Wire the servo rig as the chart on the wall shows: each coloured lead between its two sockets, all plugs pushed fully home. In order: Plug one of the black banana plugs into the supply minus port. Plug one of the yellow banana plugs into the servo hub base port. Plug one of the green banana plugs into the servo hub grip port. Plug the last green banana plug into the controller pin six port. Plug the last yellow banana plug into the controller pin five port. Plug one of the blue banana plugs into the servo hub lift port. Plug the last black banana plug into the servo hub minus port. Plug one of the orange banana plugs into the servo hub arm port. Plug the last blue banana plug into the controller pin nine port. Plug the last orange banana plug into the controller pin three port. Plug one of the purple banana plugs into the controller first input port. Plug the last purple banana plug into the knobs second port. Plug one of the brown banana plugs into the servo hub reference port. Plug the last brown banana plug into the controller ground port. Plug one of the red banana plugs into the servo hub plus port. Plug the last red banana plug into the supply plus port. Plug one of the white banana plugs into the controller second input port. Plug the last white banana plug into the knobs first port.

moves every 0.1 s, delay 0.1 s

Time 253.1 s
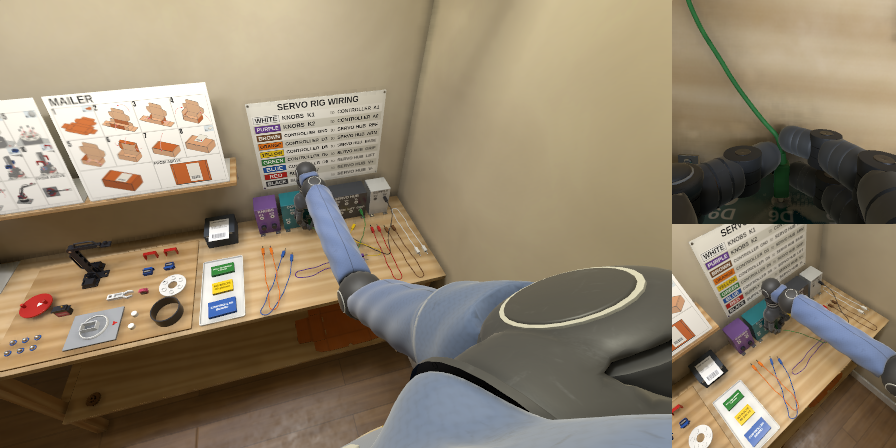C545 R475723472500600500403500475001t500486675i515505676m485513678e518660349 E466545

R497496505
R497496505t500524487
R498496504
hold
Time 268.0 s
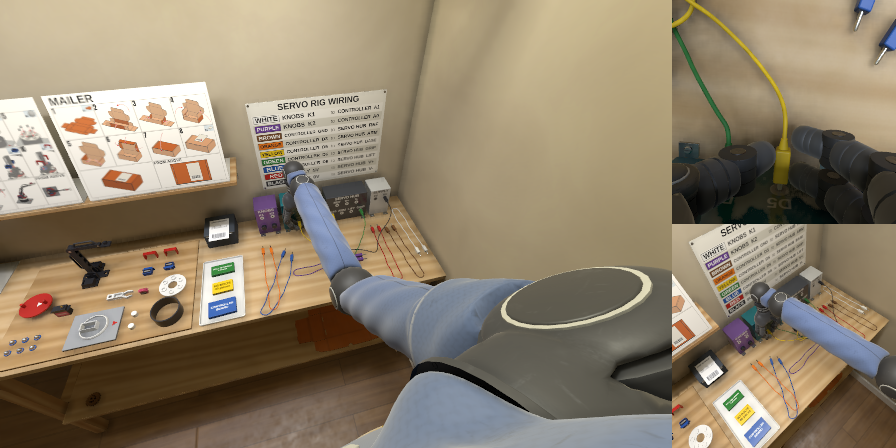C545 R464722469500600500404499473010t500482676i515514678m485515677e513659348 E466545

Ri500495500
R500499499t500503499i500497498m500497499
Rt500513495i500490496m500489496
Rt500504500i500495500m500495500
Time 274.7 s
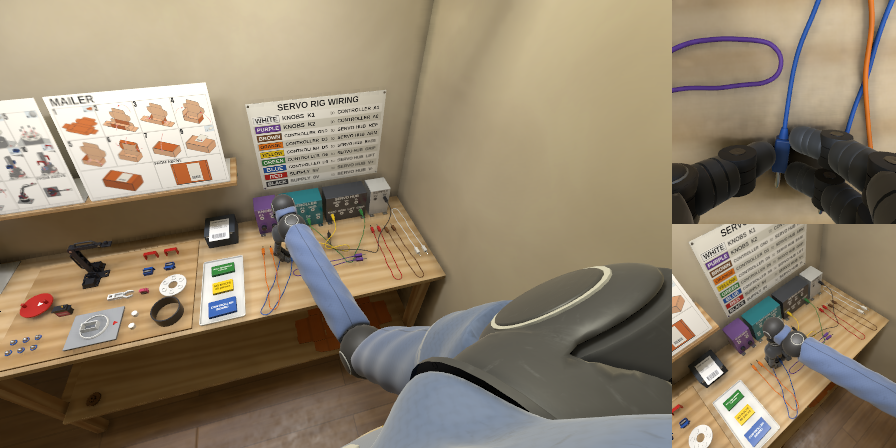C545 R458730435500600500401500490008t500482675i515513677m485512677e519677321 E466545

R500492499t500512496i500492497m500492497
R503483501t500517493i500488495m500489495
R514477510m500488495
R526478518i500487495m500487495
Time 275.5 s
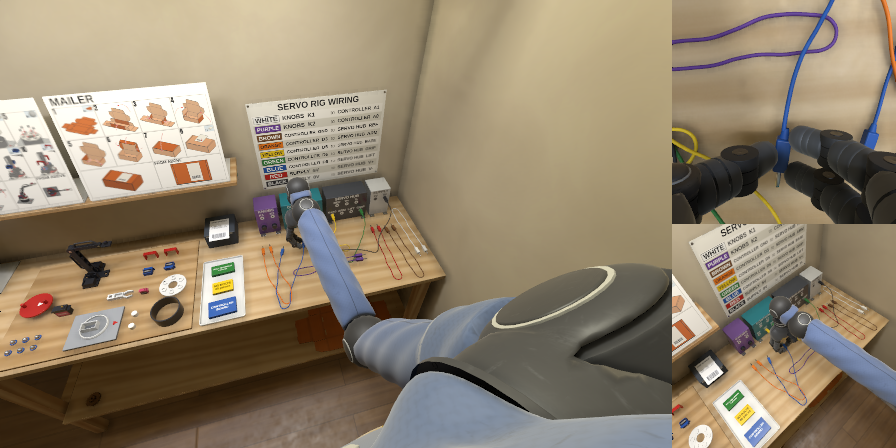C545 R472718445499600500401499490006t500484676i515513677m485511677e522675327 E466545

R537485524501498499500t500511496
R540489524501496499500
R543492524500495500500
R544495524500494500500
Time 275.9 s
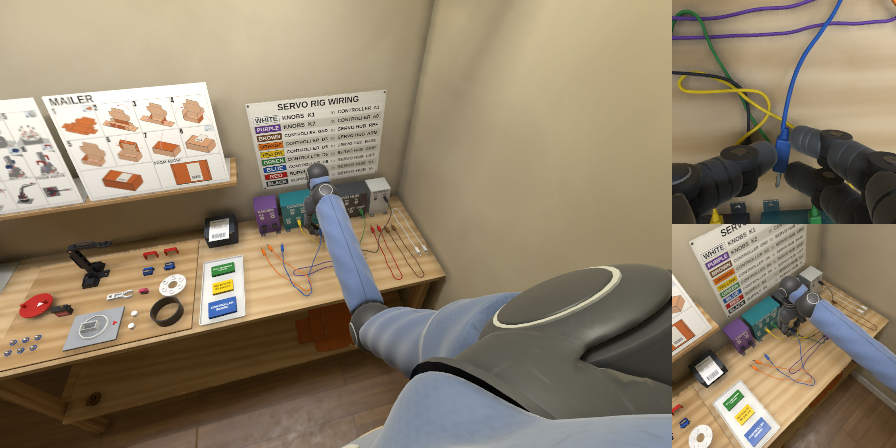C545 R489713457500600500401500486007t500483676i515513678m485511678e526672334 E466545

R545498523501493499500t500512495
R546498523501493499500
R545499523500493500500
R541500524501493500500t500514494i500489496m500490496
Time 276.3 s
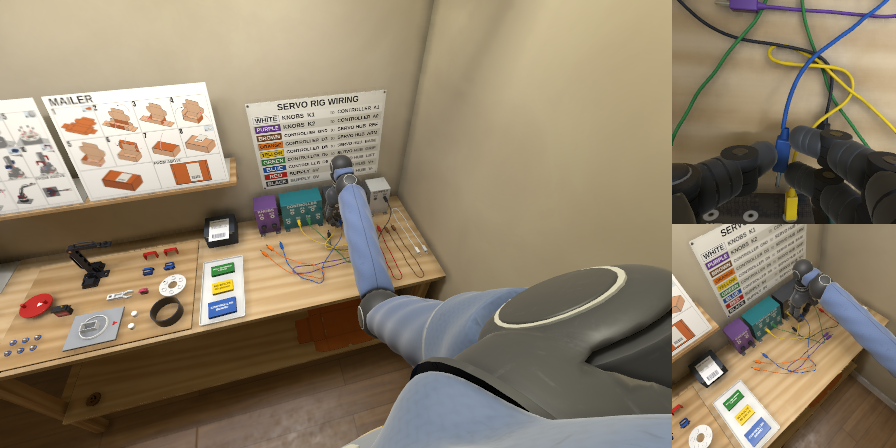C545 R509712468500600500403500476007t500483676i515513678m485511678e531668341 E466545

R527508523501495499500t500515493i500488495m500489495
R514514523t500516493i500487495m500488495
R503516519t500517493m500487495
R498514514
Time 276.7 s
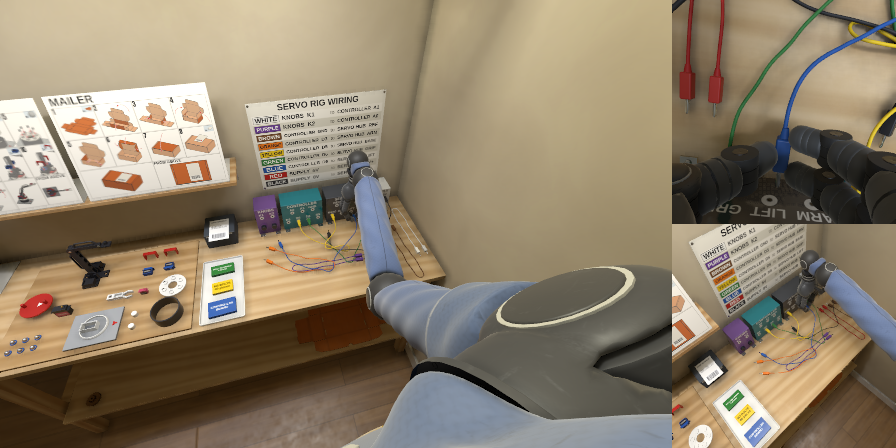C545 R521716479500600499405499469006t500484676i515513678m485511677e536662350 E466545

R496507506501499500500
R499501500
Rt500514494i500488495m500489495
Rt500511495i500490496m500492496
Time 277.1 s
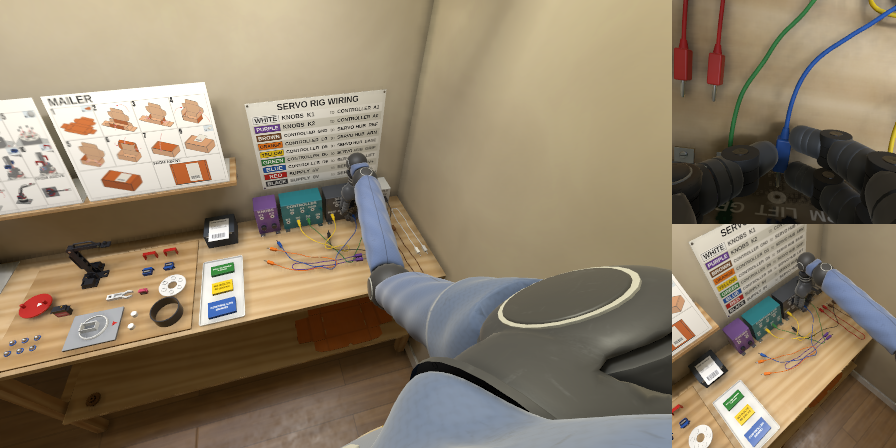C545 R521721483500600499405500469006t500484676i515513678m485511678e537660353 E466545

R499498499
hold
hold
R498498503500499500500
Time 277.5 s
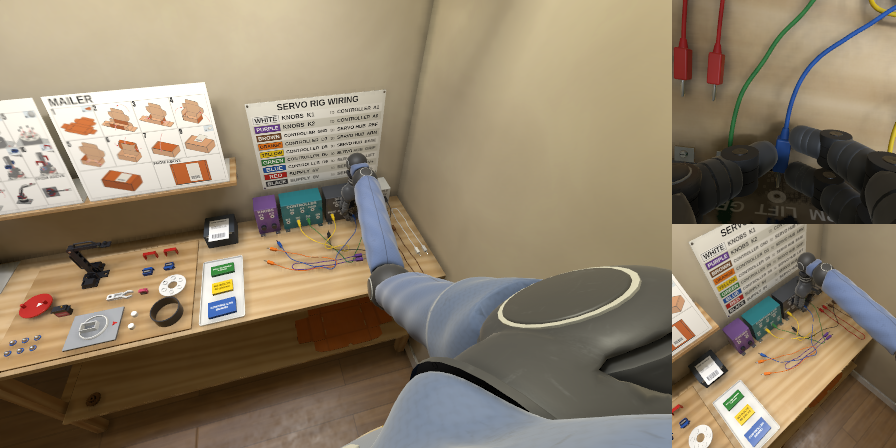C545 R521721483500600500405500469006t500483676i515513678m485511677e536660353 E466545

R497498507499497499500
R497497507
R498497506
R498498502
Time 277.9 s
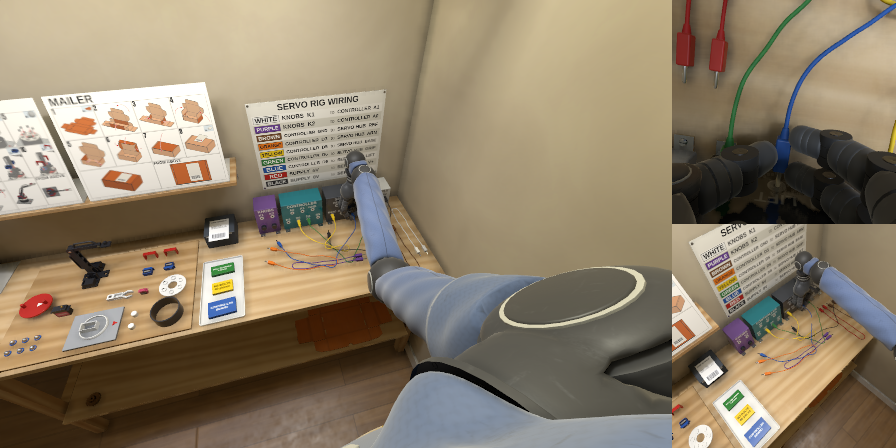C545 R520721486501600499406500466006t500483676i515513678m485511677e536657357 E466545

Rt500512495m500491497
Rt500514494i500488495m500490496
Rt500516493i500487494m500488495
Rt500517493i500486494
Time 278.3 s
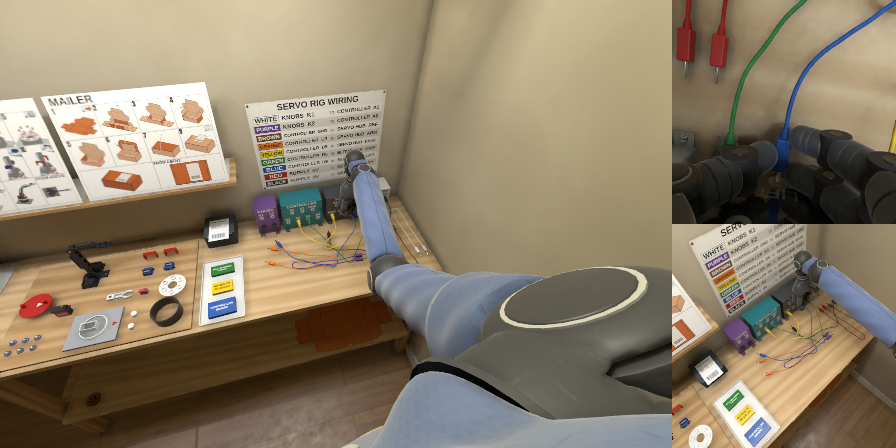C545 R520721487501600499406500466006t500483676i515513678m485511677e536656358 E466545

R499498500t500521490i500483492m500485493
R498498501t500525487i500480490m500481491
R498497503t500526487i500479490
R498497504m500481491
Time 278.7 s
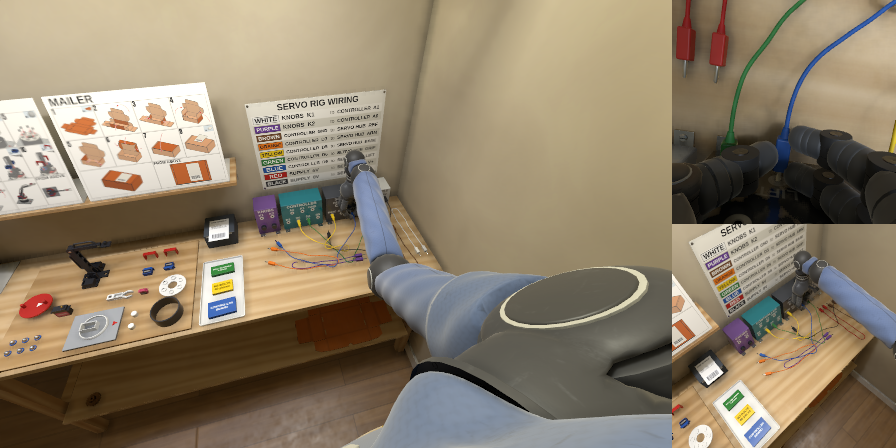C545 R520721487501600499406500466005t500484676i515513677m485511677e536656358 E466545

R498497503t500519491i500485493m500486494
R498497501t500505498i500496499m500496499
R499498500t500499500i500501500m500501500
R499498500499501500500t500498500i500502500m500502500
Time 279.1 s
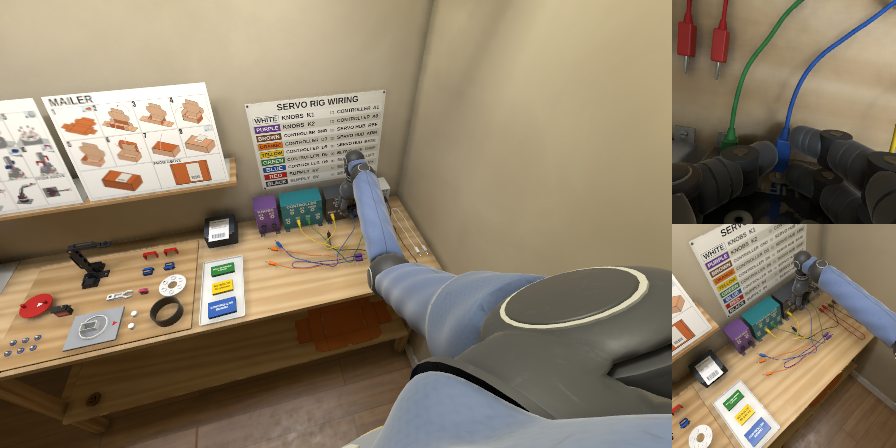C545 R519721488501600499406500465007t500483676i515513678m485511677e536655359 E466545

hold
hold
R499499498500502500500
R501501490500506500500m500501500
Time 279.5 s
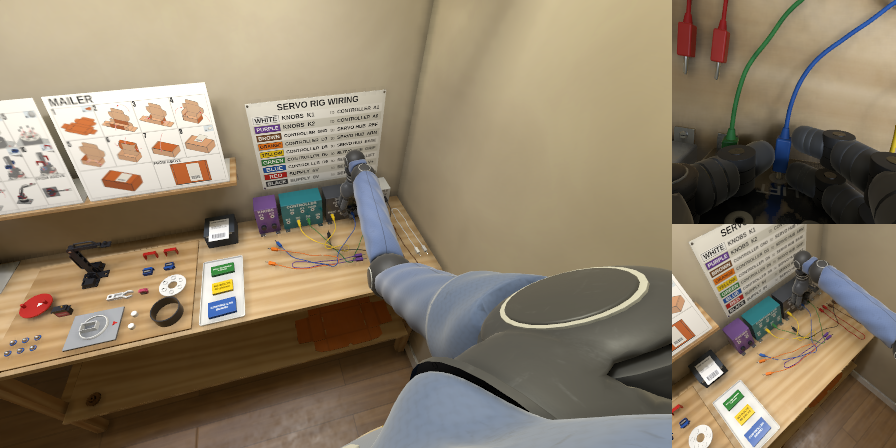C545 R520721488500600499406500466010t500481676i515515678m485512677e536655359 E466545

R503502484501509501500t500504501i500496501m500502501
R503501487501507500500t500499501
R502500494
Ri500494500
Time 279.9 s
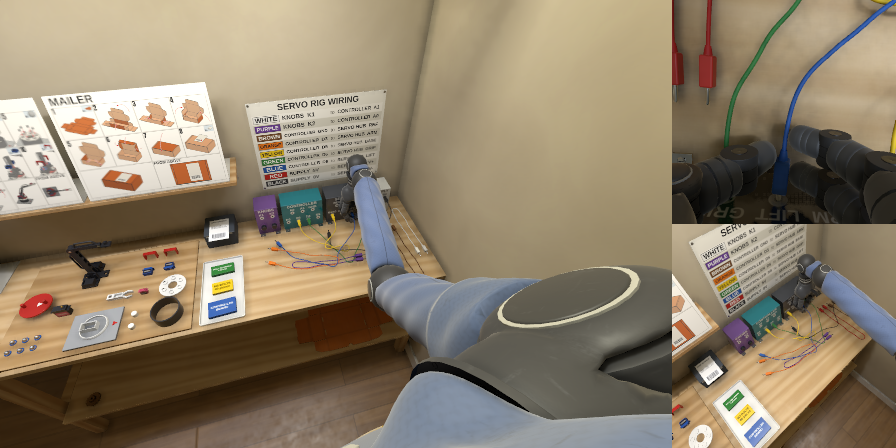C545 R521722483500600501403500475009t500482677i515512678m485515678e537660353 E466545

Rt500508497i500495498m500495498
Rt500519492i500488494m500487495
Rt500528487i500482490m500480491
R499497499t500523489i500484492m500482492
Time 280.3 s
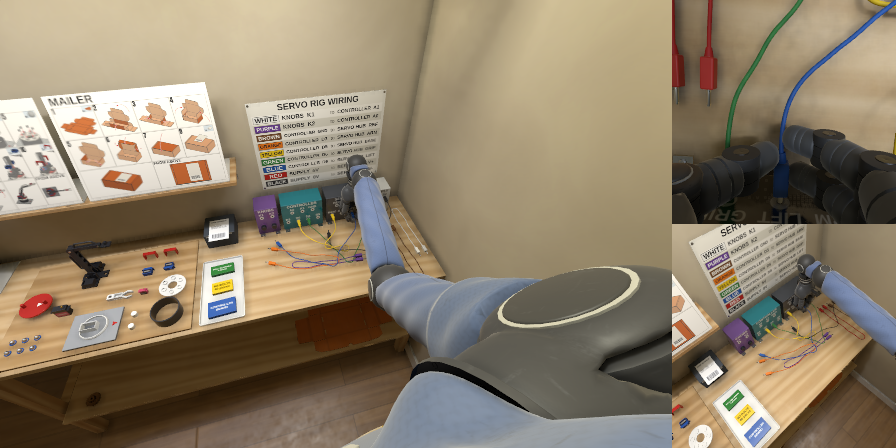C545 R521723483500600500403500475003t500485675i515508677m485513678e537660353 E466545

R499497500t500524488i500483492m500480491
R498497502t500525487i500483491m500479490
R497496504
R497496505
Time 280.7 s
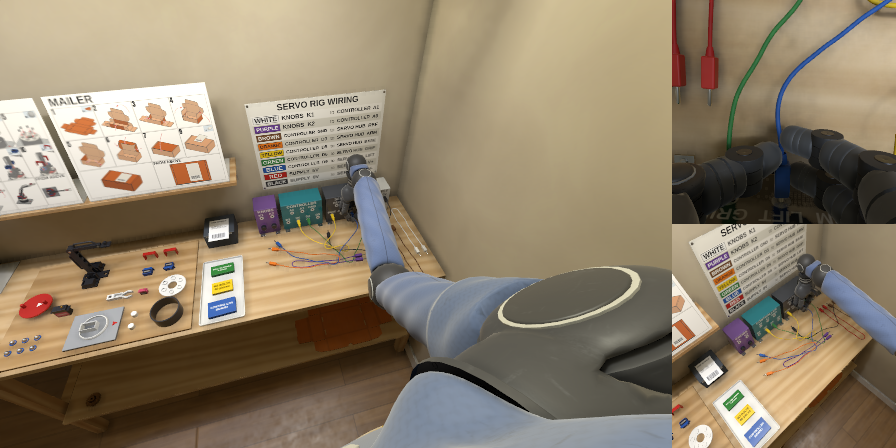C545 R521722484500600500403500475000t500487675i515506676m485513678e537660354 E466545

R497496505
R497496505
R497496505
R497496503
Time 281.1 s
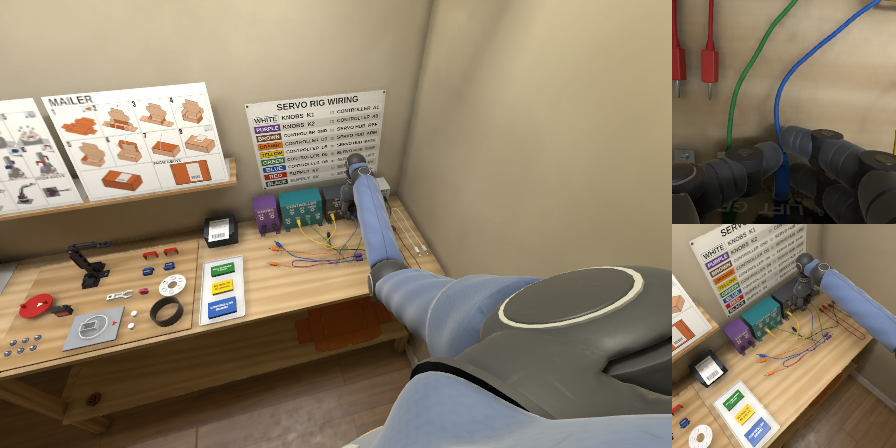C545 R520722485500600499403500476000t500487675i515506676m485513678e536658356 E466545

hold
hold
hold
hold
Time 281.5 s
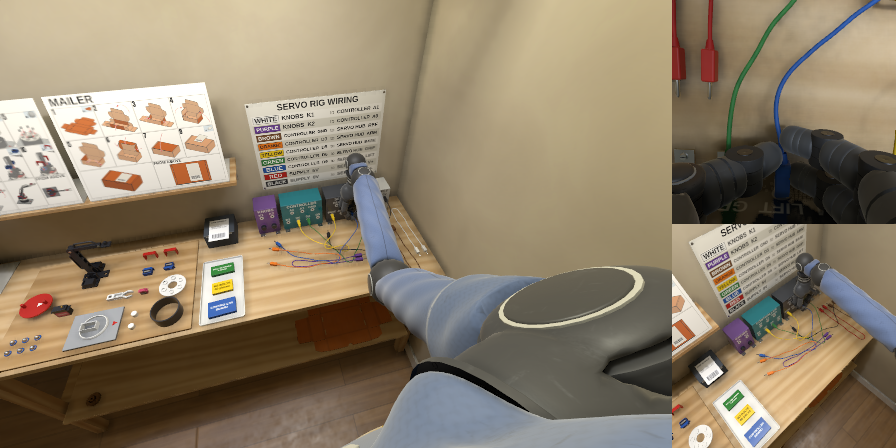C545 R520722485500600499403500476000t500487675i515506676m485513678e536658356 E466545

R499497500
R500497497t500524487i500484492
Rt500517491i500490495m500485493
Rt500503498i500503500m500497498
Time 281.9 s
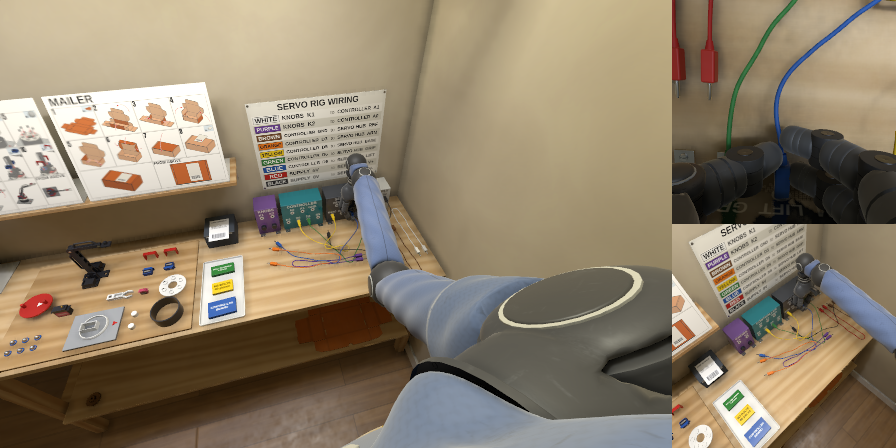C545 R521722485500600500403500476000t500487675i515506676m485513678e537659355 E466545

R499497499t500493501i500512502m500505500
Rt500492502i500513502m500507501
Rt500492502i500512502m500507501
Ri500506500m500504500
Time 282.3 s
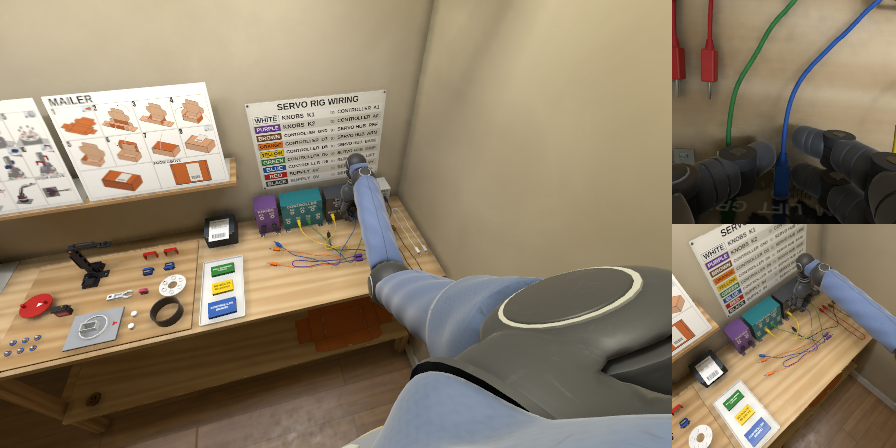C545 R520722485500600500403500475014t500481676i515517678m485518678e537659355 E466545

Rt500499500i500501500m500501500
hold
Rm500499500
hold
R500498498
R500496497
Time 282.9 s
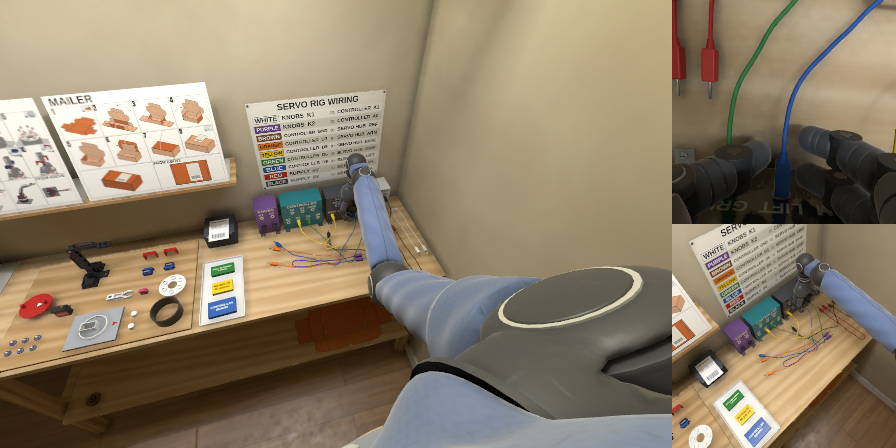C545 R521722485500600500403500475019t500479677i515520678m485520678e537659355 E466545

R501487494
R500479491
R490475488500501500500
R478476486500502500500
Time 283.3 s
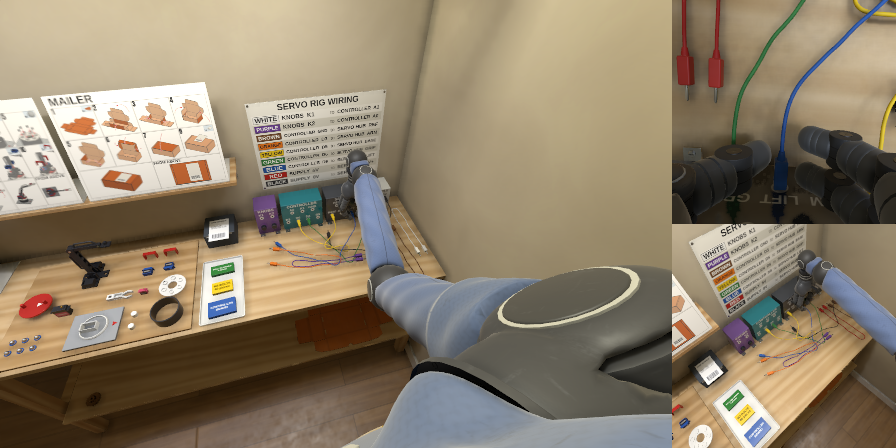C545 R520716482500600501403500475019t500479677i515520678m485520678e536660353 E466545

R467482486499504500500
R461487486499505500500
R459489487500505500500
R461490487500504500500
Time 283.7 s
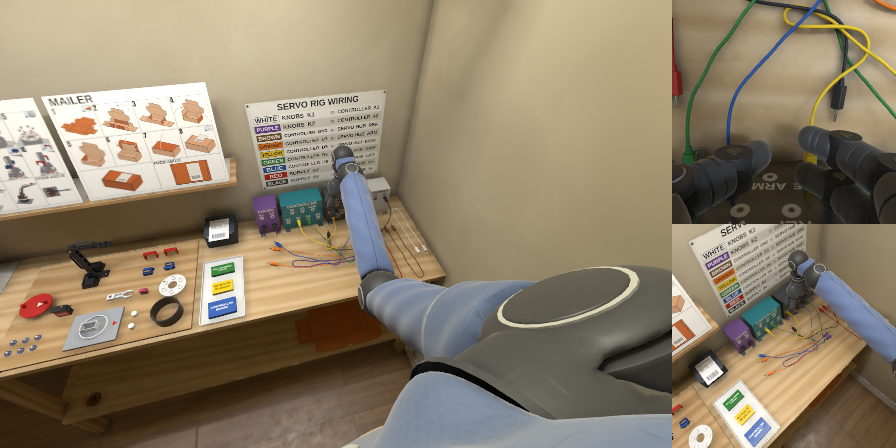C545 R505709477500600501402500481019t500479677i515520678m485520678e530662350 E466545

R470492490499503500500
R479494493499502500500
R489496495500501501500
hold
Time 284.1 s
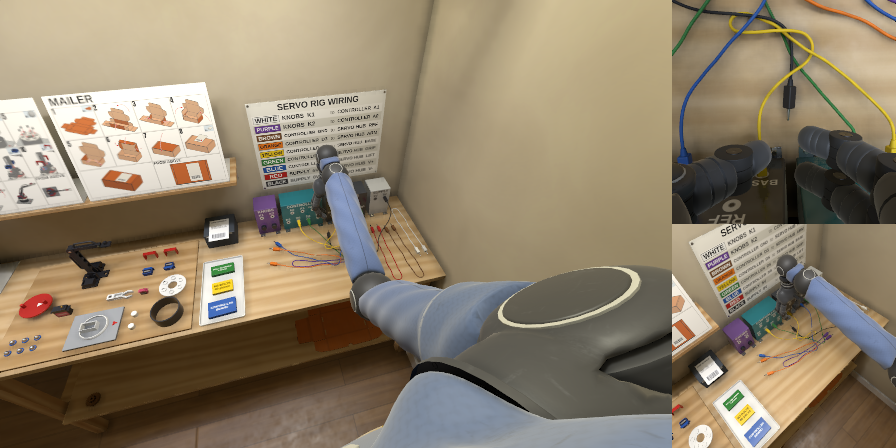C545 R494707473500600500401500485019t500479677i515520678m485520678e526662348 E466545

hold
hold
R499508494500498500500
R499519489500497500500
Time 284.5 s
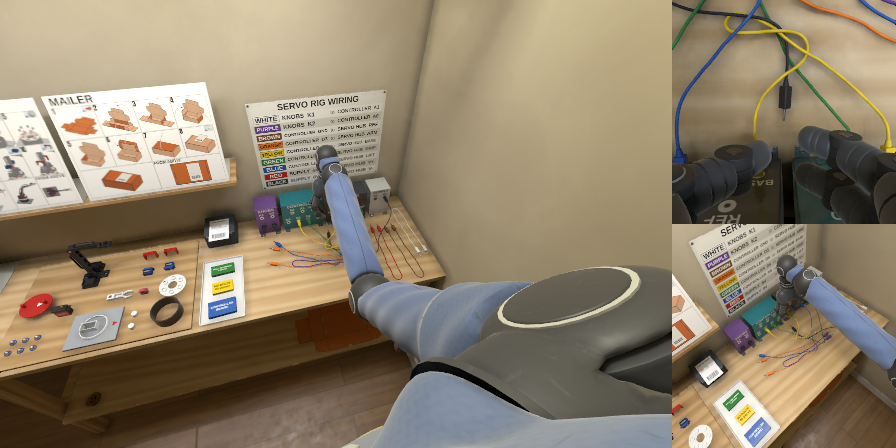C545 R493707473500600500401500485019t500479677i515520678m485520678e525662348 E466545

R500527487500496500500
R500528489500496500500
R500528492
R500526495
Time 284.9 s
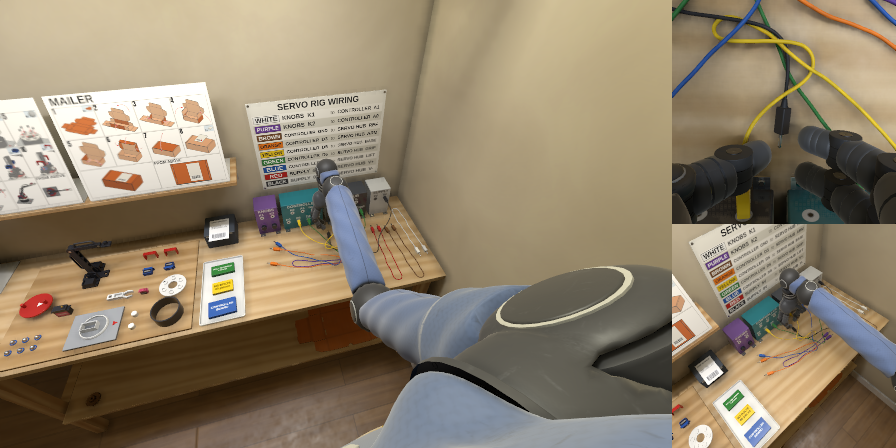C545 R493720468500600499402500480019t500479677i515520678m485520678e526666343 E466545

R501517492501500500500
R502508488
R501508490
R501509496
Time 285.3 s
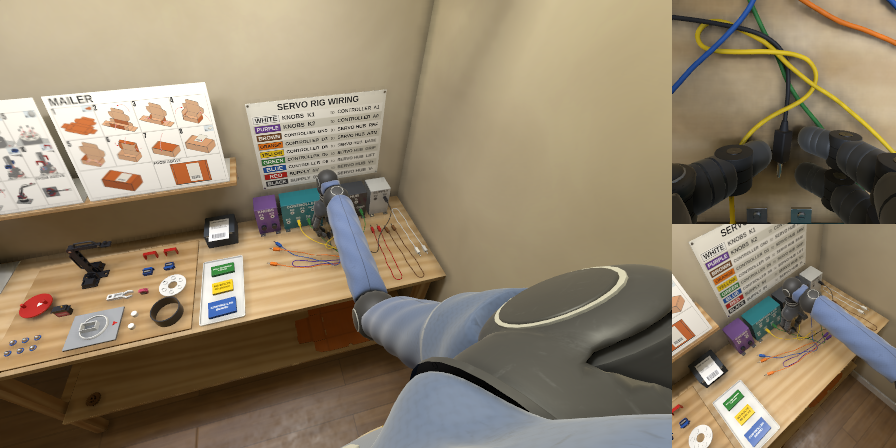C545 R494727465500600500402500480019t500479677i515520678m485520678e527669339 E466545

R503506500
R505501501
R506499500
R506500499
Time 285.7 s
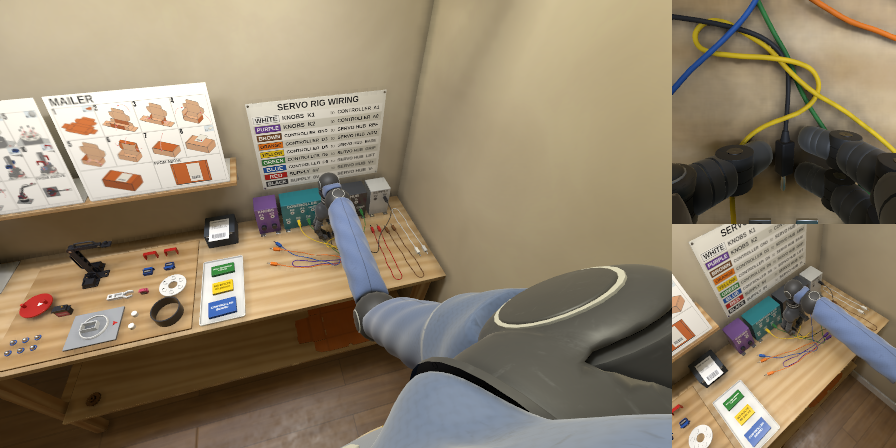C545 R495730466500600500402500480018t500480676i515520678m485520678e528669339 E466545

R504501499
Ri500499500
R501502499t500498501
Rt500503501i500495500m500496500
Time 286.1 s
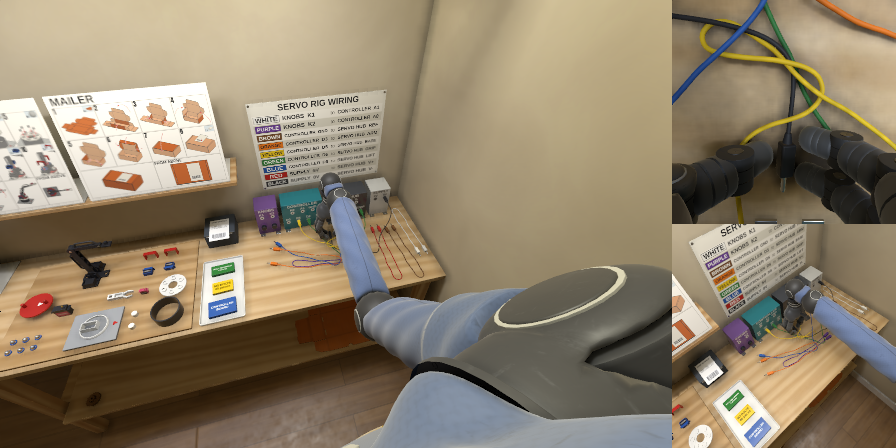C545 R497730466500600500402500480018t500480676i515521678m485520678e528669339 E466545

Rt500504501m500495500
Ri500495500
R499502498t500505500i500495500m500495500
Rt500505500i500495500m500495500
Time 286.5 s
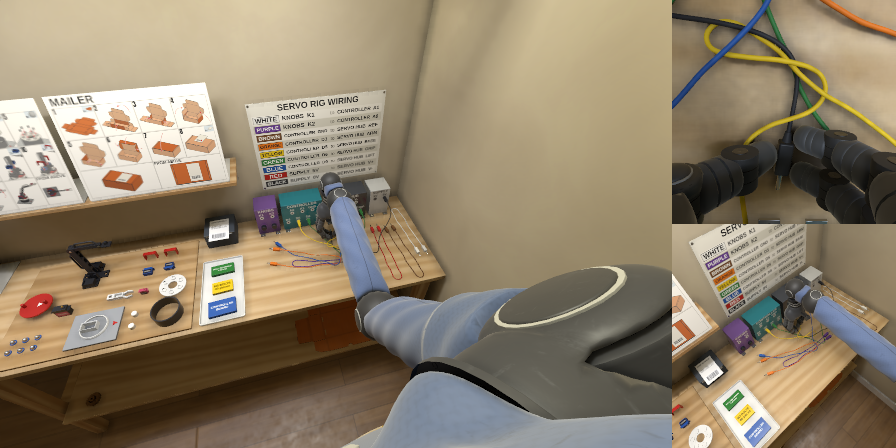C545 R497730466500600500402500480010t500483677i515516678m485515678e528669340 E466545

Rt500503500i500495500m500495500
Rt500503499i500498499m500498499
Rt500507497i500495498m500495498
Rt500511496i500493497m500493497
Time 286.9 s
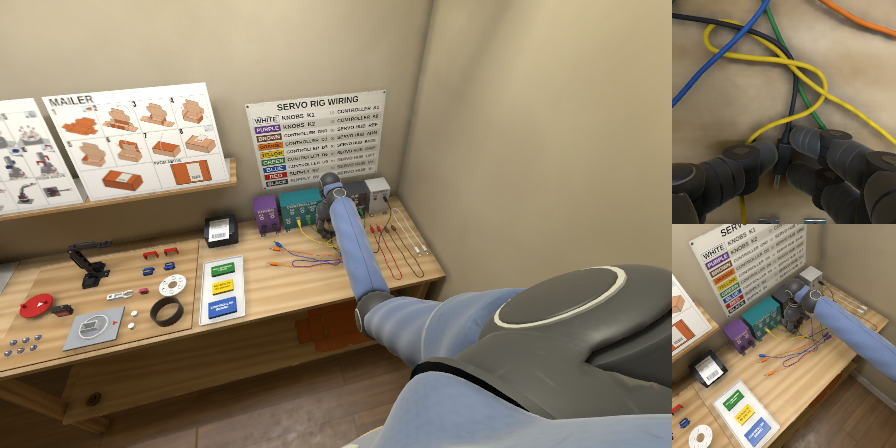C545 R497730466500600500402500480008t500483677i515514679m485513678e529669340 E466545

Rt500511496i500492497
hold
hold
R499501498t500509497i500494498m500494498
R499499498t500503499i500499499m500499499
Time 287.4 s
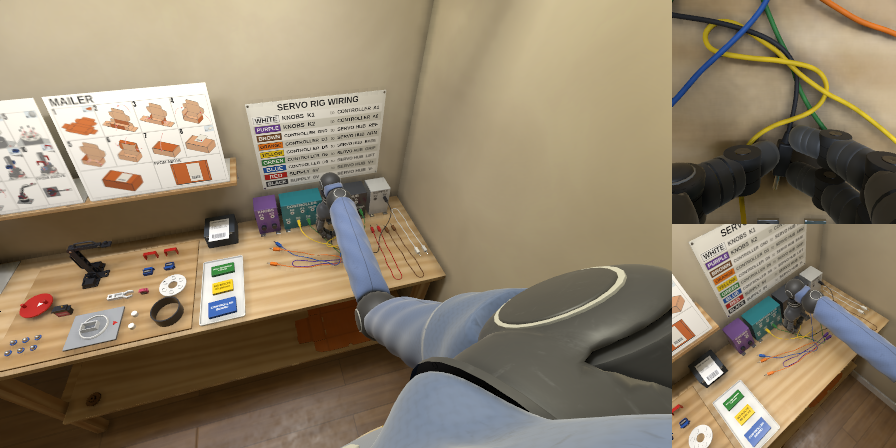C545 R497730466500600500402500480006t500485677i515513678m485513678e529669340 E466545

Rt500496500i500505500m500505500
R500498498t500494500i500506500m500507500
R500498499500501500500t500494500i500506500m500507500
R500497500500502500500t500494500m500504500
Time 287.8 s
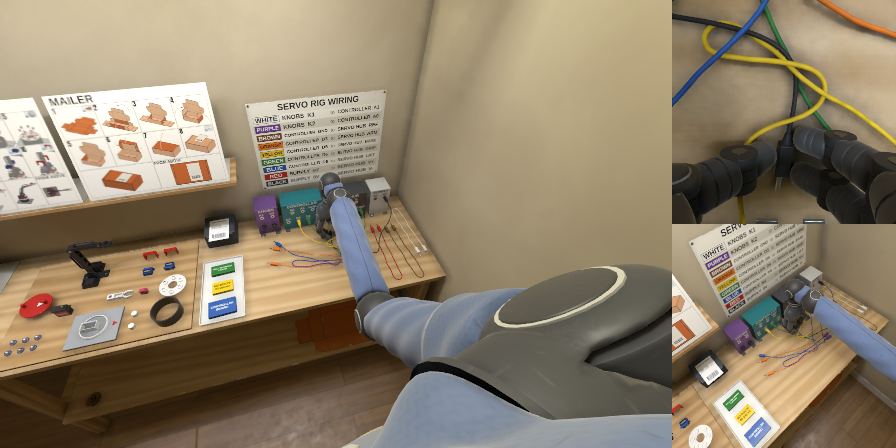C545 R497730466500600500402500480013t500482676i515517678m485517678e529669339 E466545

R500496500500503500500i500502500
R500497499500503500500t500497500
R500500499500502500500
R500503500500502500500
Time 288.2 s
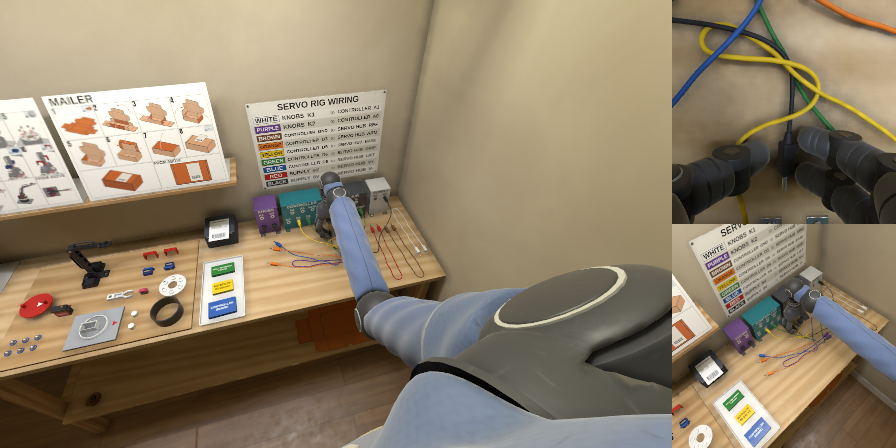C545 R497729466500600500401500484020t500477676i515520678m485520678e528669339 E466545

R500502500t500500501
Rt500499500
Rt500502499i500497499m500497499
R500502498t500506498i500495498m500495498
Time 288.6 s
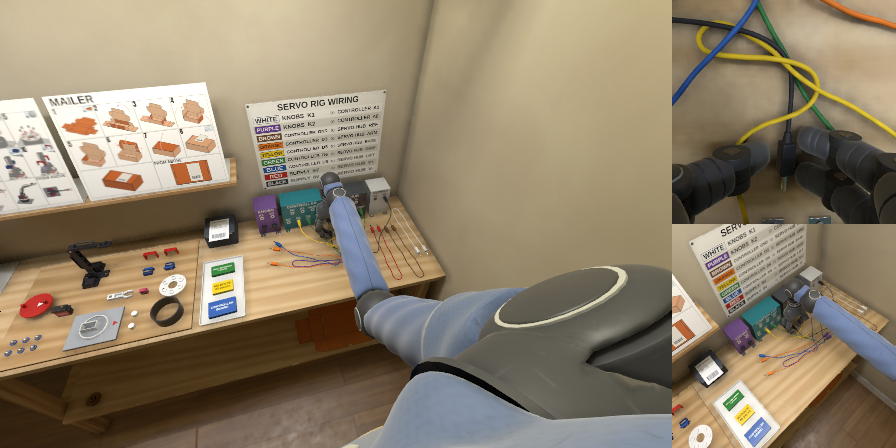C545 R497730467500600500401500485020t500478676i515520678m485520678e528669340 E466545

Rt500507498i500494498m500494498
hold
Rt500504499
Ri500497500m500498500
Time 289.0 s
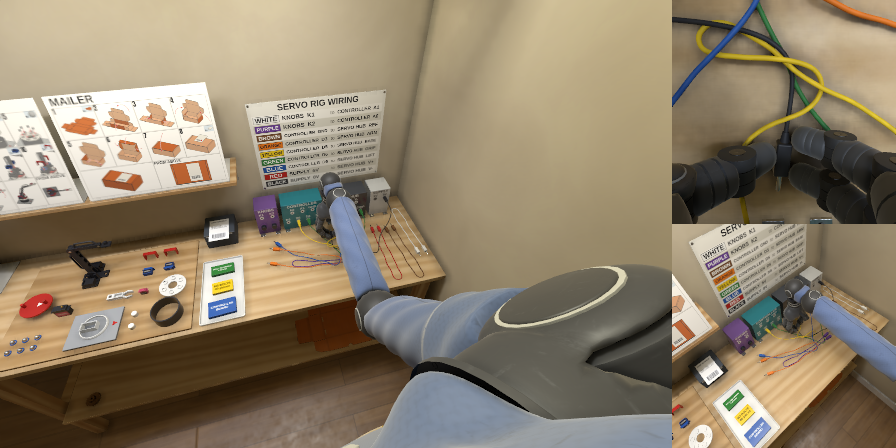C545 R497730467500600500401500485010t500483674i515515676m485515676e529669340 E466545

Rm500498500
Rt500503500
Rm500498500
hold
Rt500504499i500497499m500497499
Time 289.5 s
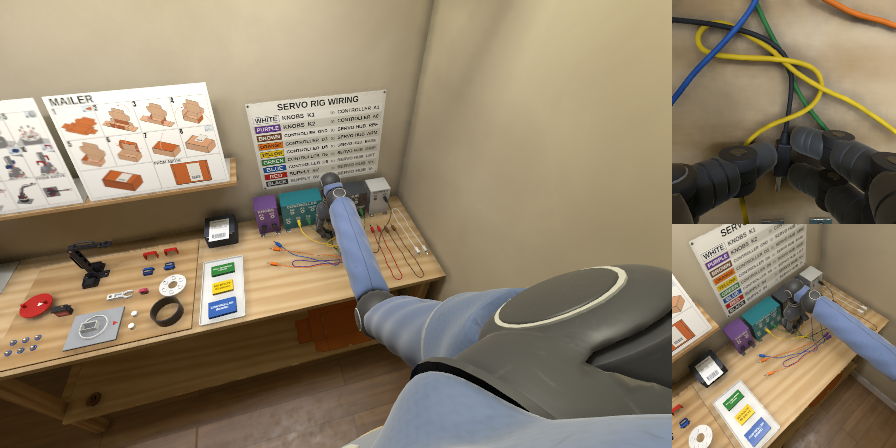C545 R497730467500600500401500485008t500483675i515514677m485514677e529669340 E466545

Ri500496499
hold
Rt500504499m500497499
hold
R500493498t500508497i500494498m500494498
R500480498t500510496i500492497m500492497
